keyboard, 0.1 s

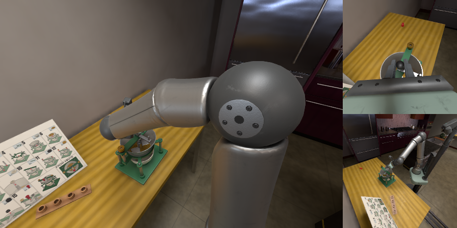R -157 444 476, 4 67 74, 100 0 -5, 21. Base. Camera 703, 0 62 78, 100 0 0

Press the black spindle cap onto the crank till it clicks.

> f6 x21
